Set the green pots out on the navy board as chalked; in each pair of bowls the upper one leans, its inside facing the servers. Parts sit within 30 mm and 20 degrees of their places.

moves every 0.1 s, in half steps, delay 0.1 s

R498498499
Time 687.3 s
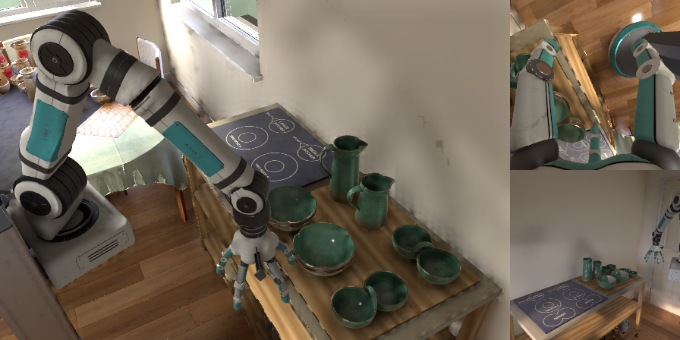C538 R492698406500600500432500574158t500410647i585472647m553573647r447573647l415472647e422562420

Rt500498499i502499499m501502499r499502499l498499499
Rt500490495i510497495m506508495r494508495l490497495
Rt500481488i519494489m512516489r488516489l481494489
Rt500476483i523493484m515520484r485520484l477493484
Rt500481485i519494486m512516486r488516486l481494486
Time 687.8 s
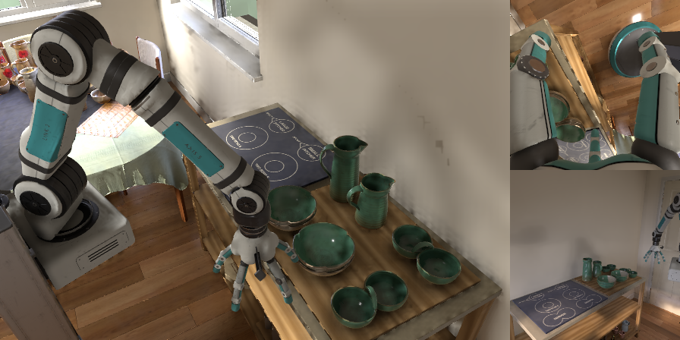C538 R492698406500600500432500574158t500397639i597468641m560583641r440583641l403468641e421562420

Rt500490490
Rt500497496
Rm501502498r499502498
hold
R507506513t500504503i496501502m498497502r502497502l504501502
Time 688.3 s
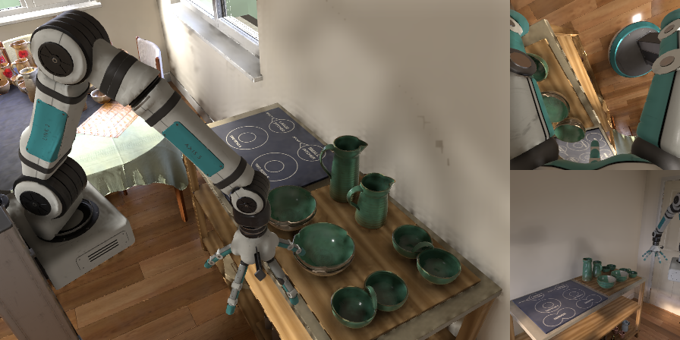C538 R492698406500600500432500574158t500384627i612464629m569595629r431595629l388464629e421562420

R522518532500502500500i496501503m497497503r503497503l504501503
R540530552500506500500t500511508i485505511m491487511r509487511l515505511
R554542569500506500500t500501501i499500500m499499501r501499501l501500500
R560546577500506500500t500504502i494502504m496495504r504495504l506502504
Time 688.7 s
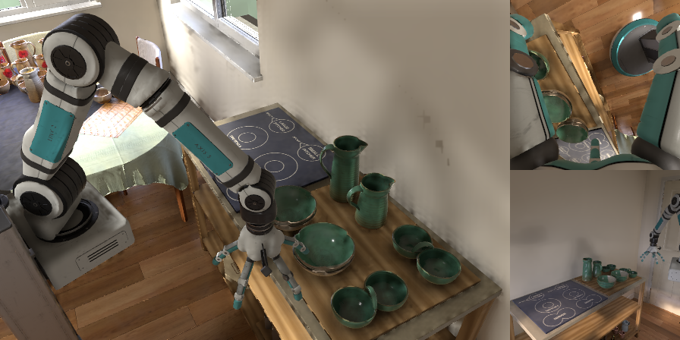C538 R496701413500600500434500575158t500388631i607465633m566591633r434591633l393465633e427565422

R559548579501506498500t500496498i505499496m503504496r497504496l495499496
R559548579501506498500
R559548579501508498500i504499497l496499497
R559548579501508498500t500499499
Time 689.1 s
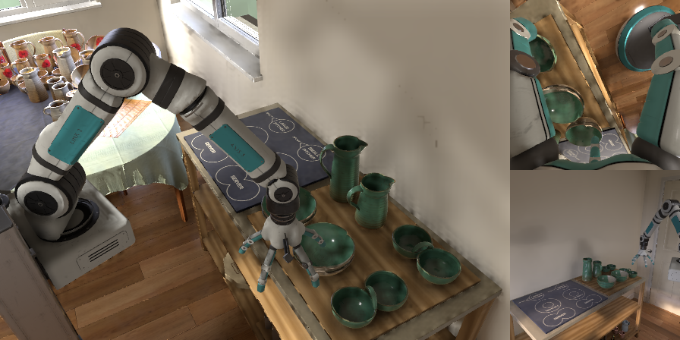C538 R510712430499600499437500578158t500388631i606466634m565590634r435590634l394466634e440575429

R557550578501506498500
R558550577503506499500
R558550577503506499500
R559552575501506498500
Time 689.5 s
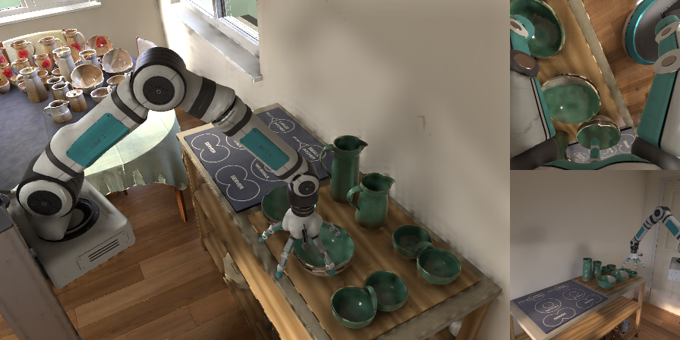C538 R523723447499600500442500581158t500387631i608465632m566591632r434591632l392465632e452588438

R557554574501506498500
R548552567501506498500
R541546557501506498500
R530538539
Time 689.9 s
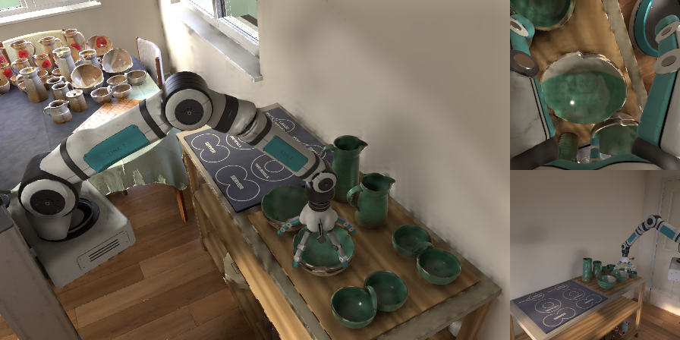C538 R535735463499600500446500584158t500387630i608465632m566591632r434591632l392465632e460605446

R518530524
R509518511
hold
hold
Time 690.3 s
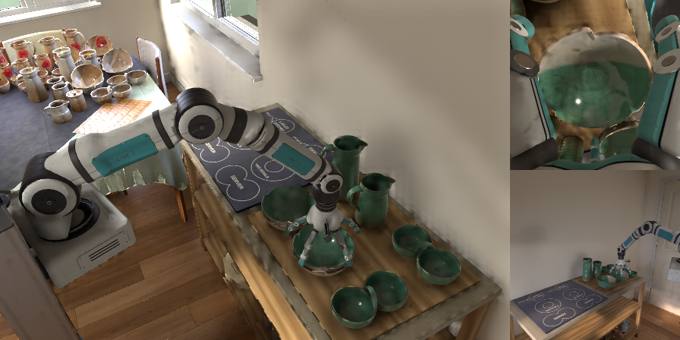C538 R540742469500600500447500585158t500387630i608465632m566591632r434591632l392465632e463615449

hold
R498498499
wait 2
R496496499
hold
